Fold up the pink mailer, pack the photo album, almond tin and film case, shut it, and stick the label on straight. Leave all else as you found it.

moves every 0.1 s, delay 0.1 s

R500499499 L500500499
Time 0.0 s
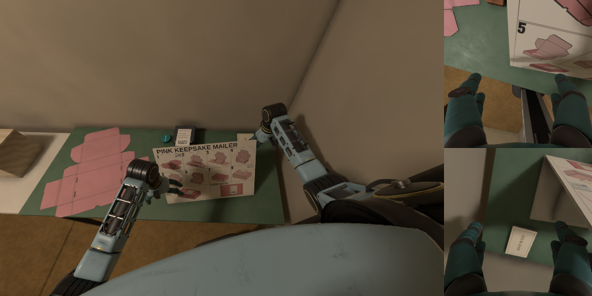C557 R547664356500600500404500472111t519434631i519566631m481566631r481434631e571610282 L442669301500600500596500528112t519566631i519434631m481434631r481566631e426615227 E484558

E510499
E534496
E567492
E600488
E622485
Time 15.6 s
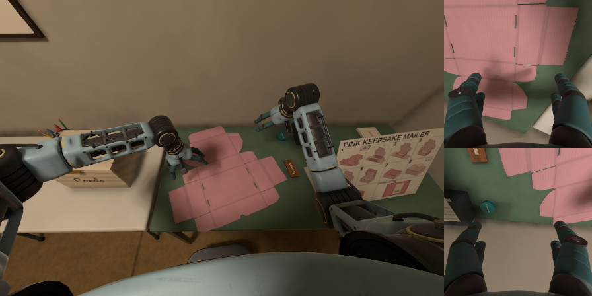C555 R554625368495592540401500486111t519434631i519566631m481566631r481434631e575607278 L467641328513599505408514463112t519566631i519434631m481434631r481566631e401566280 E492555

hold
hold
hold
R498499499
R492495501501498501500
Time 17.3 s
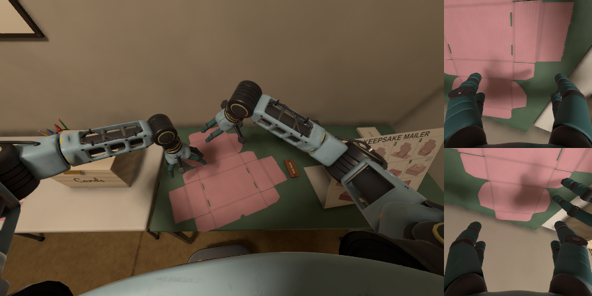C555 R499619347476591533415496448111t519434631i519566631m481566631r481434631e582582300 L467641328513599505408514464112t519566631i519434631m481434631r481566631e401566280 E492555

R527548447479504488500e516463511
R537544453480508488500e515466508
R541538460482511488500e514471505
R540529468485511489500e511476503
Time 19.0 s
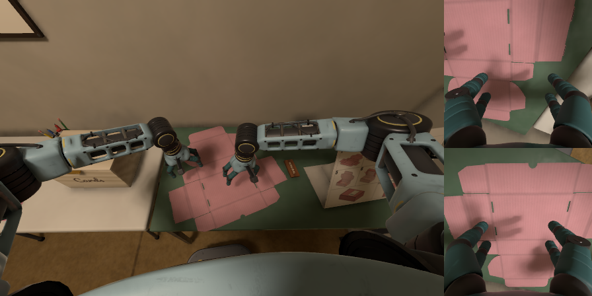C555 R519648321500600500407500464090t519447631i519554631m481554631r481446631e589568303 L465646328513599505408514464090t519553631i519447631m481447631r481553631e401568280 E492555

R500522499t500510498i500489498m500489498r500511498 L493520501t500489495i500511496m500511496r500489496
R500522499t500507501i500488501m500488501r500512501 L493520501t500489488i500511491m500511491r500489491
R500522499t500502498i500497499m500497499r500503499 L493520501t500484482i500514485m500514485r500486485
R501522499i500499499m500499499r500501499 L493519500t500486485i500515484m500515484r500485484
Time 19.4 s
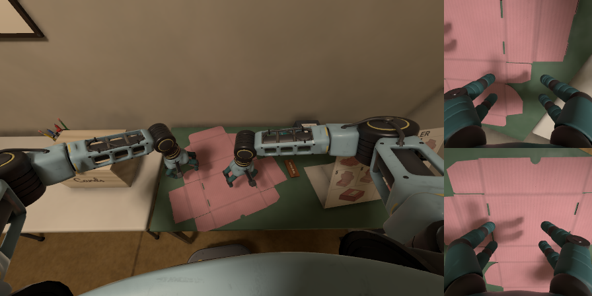C555 R519656321500600500407500464068t519457631i519542631m481542631r481458631e587572303 L463653329513599505408514464060t519537621i519461625m481461625r481539625e402571279 E492555

R501521499500500500500 L493519500t500489489i500513486m500513486r500487486
R501519499 L494519500t500492494i500509490m500509490r500491490
R500517499 L494518501t500497497i500507494m500507494r500493494
R500514499 L496516500t500497498i500502497m500502497r500498497
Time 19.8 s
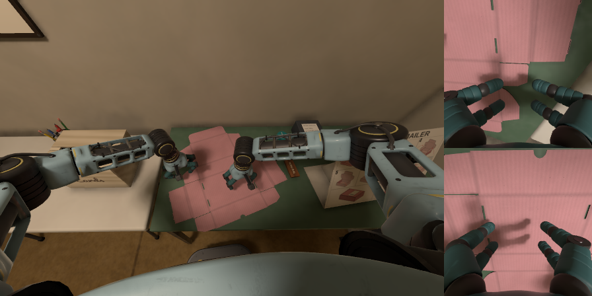C555 R519663321500600499407500464070t519457629i519543630m481543630r481457630e585575302 L460659329513599505408514464034t519524610i519474611m481474611r481526611e402574278 E492555

R500512499 L498514500t500500499i500499500m500499500r500501500
R500508499 L499512499t500496498i500504498m500504498r500496498
L500512499t500499500i500501500m500501500r500499500
L500511499t500497498i500506497m500506497r500494497
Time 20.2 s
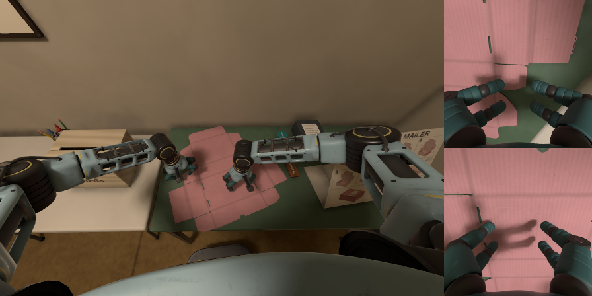C555 R519666321500600499407500464070t519456629i519543630m481543630r481457630e584577302 L460664330513599505408514464030t519522608i519477609m481477609r481523609e404576278 E492555

L500511499t500501501i500501500m500501500r500499500e505503502
L500511499e505503502
L500511499i500498501e505503502
Lm500499501r500501501
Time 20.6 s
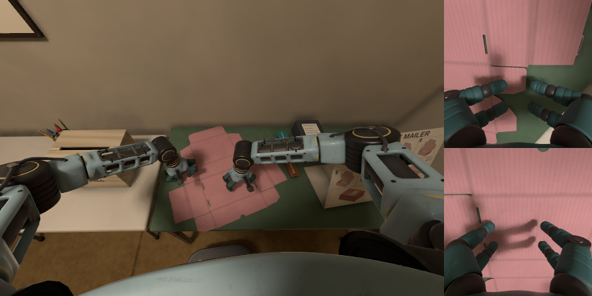C555 R519666321500600500407500464070t519456629i519543630m481543630r481457630e584577302 L460668330513599505408514464029t519523609i519478609m481478609r481522609e405577279 E492555

Li500499500
L500501499m500499500r500501500
hold
hold
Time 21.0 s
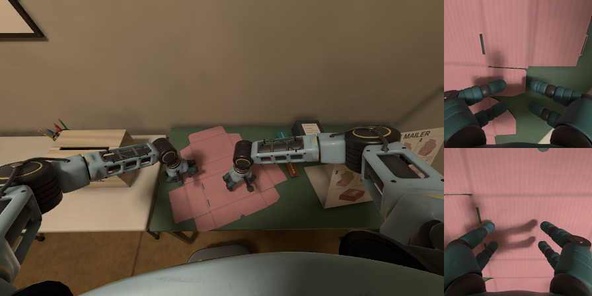C555 R519666321500600500407500464070t519456629i519543630m481543630r481457630e584577302 L460669330513599505408514464030t519523609i519477609m481477609r481523609e405578279 E492555

hold
R500506499
R500513499 L500500498
R500516498 L500505498
R500515499 L500511498
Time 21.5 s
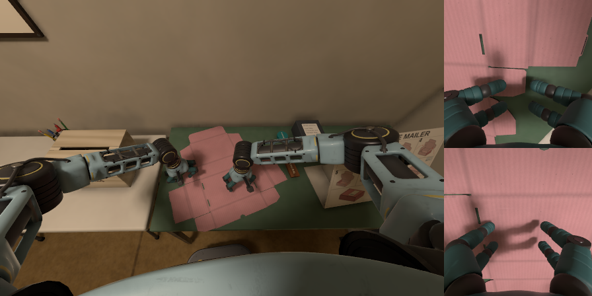C555 R519669321500600499407500464070t519456629i519543630m481543630r481457630e583578302 L460669330513599505408514464030t519523609i519477609m481477609r481523609e406578279 E492555

R500513499 L500514499
R501512499 L501514499
L501513500
Ri500501500m500501500 L503511501
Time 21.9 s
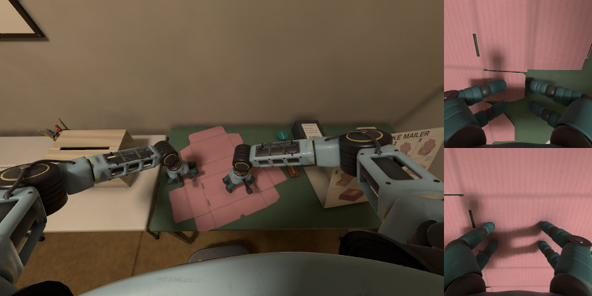C555 R518672322500600500407500464069t519456629i519542629m481542629r481457629e582580302 L460674330513599505408514464030t519523609i519477609m481477609r481523609e408581280 E492555

L505507503
L508503504500499500500
Rt500501500 L509501503
Rt500501501 L508499503
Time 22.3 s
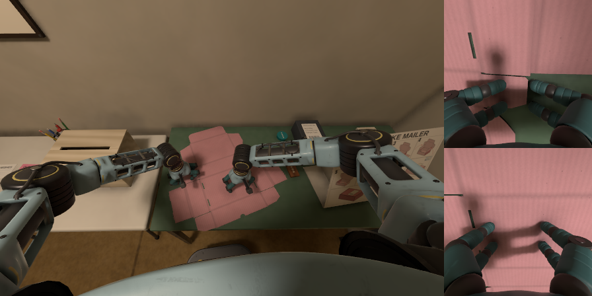C555 R518672322500600500407500464070t519456629i519542629m481542629r481457629e582580303 L462676331513599505408514464030t519523609i519477609m481477609r481523609e411582281 E492555

L505494502
Rm500502501r500501501 L505488502
Ri500502501 L505482502
L507478503
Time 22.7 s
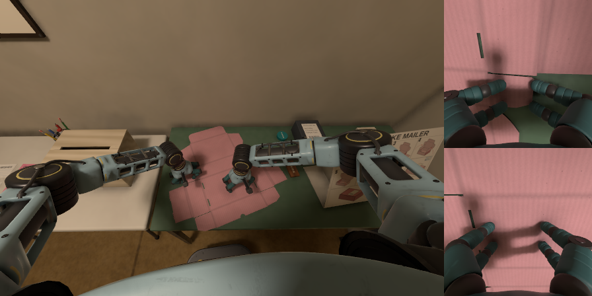C555 R519671322500600500407500464069t519456629i519542629m481542629r481456629e583580303 L463674332513599505408514463032t519524610i519477609m481477609r481524609e410581281 E492555

L512475505t500498499i500502499m500502499r500497499
L516474506t500496497i500506497m500506497r500494497
Rt500502501 L522475509t500496498i500505498m500505498r500495497
L528477511i500503499r500495498e515491512
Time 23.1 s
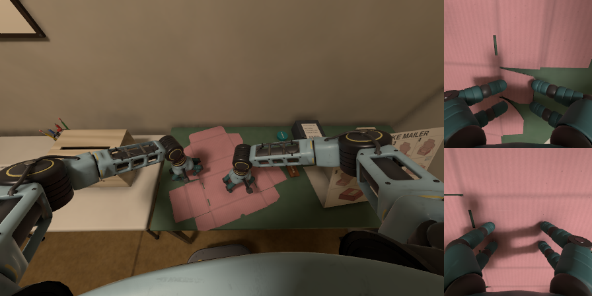C555 R519671323500600500407500464069t519456629i519542629m481542629r481456629e583580303 L466666333513599505408514463029t519524609i519480608m481480608r481524609e410578283 E492555

Ri500503501m500503501 L534483513t500498500m500501500e522494514
L537490515e529497515
Rr500502500 L539499515t500498500r500497500
R501510499t500502500 L539508515i500499501m500499501r500499501
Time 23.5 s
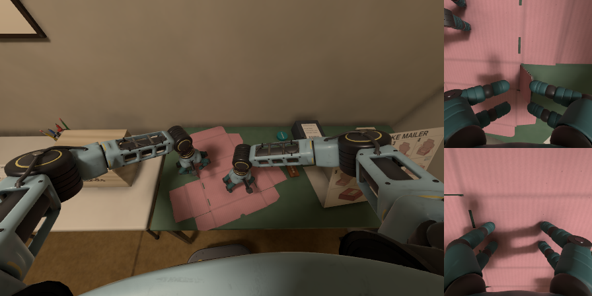C555 R519672323500600500407500464069t519457630i519543630m481543629r481457630e582580303 L476659337513599505408513463024t519521607i519481607m481482607r481520607e419576288 E492555

Rm500503500 L535517514t500501501i500498501m500498501
L530521512m500497501r500502501
Ri500502500 L519518508i500498501r500503502
Li500498501
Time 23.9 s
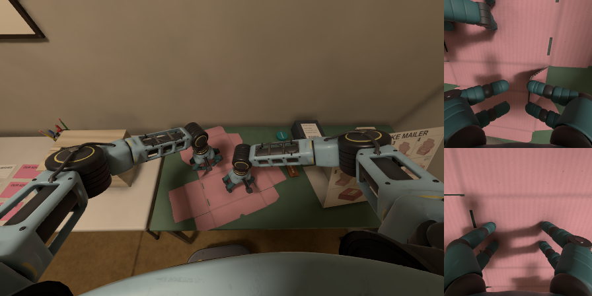C555 R518672323500600500407500464069t519458629i519544630m481544629r481458629e581580303 L488664342512599504408513463023t519519607i519480608m481480608r481518607e431580290 E492555

Rt500500501i500501500m500501500r500499500 Lt500504502
L499502500m500499501r500503502
Rt500499501r500499501 Li500498501m500498501r500506503
Ri500501501m500501501
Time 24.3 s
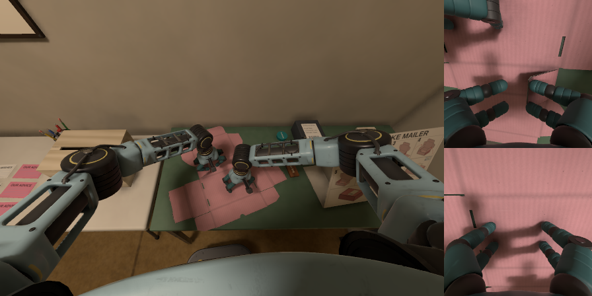C555 R519672322500600500407500464069t519458629i519543629m481543629r481458629e582580303 L489666342513599505408514463028t519522609i519479609m481479608r481521608e433580290 E492555

Lr500504501
Li500499500r500502500
L500501502r500499500
hold
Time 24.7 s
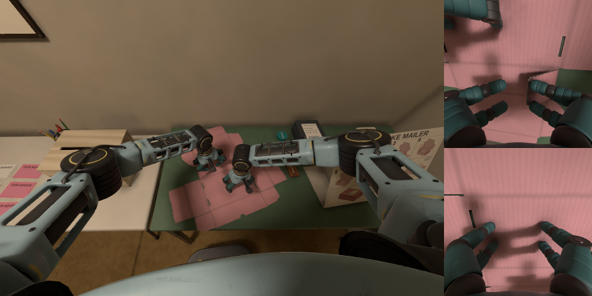C555 R518672322500600500407500464069t519457630i519543629m481543629r481457629e582580303 L489666342513599505408514463030t519523609i519477609m481477609r481524609e433581290 E492555

hold
Rt500500499i500502500
Lt500501500
hold
hold
